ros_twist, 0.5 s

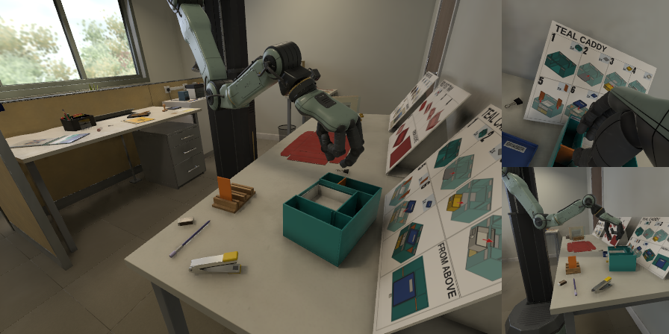R 287 644 937, -15 9 -98, 34 94 3, 23, tips 19 35 148, 30 77 150, 8 78 150, -13 49 79. Base. Camera 820 756 1154, -75 -52 -41, -55 84 -7

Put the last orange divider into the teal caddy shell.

twist: {linear: {x: 0.080, y: -0.196, z: 0.018}, angular: {x: -0.04, y: 0.00, z: -0.77}}
gripper: {position: 0.028}
thumb: {thumb_x: 0.000, thumb_y: 0.000, thumb_z: 0.000}
index: {index_x: 0.000, index_y: 0.000, index_z: 0.000}
middle: {middle_x: 0.000, middle_y: 0.000, middle_z: 0.000}
ring: {ring_x: 0.000, ring_y: 0.000, ring_z: 0.000}
cmd_vel: {linear: {x: 0.000, y: 0.000}, angular: {z: 0.000}}
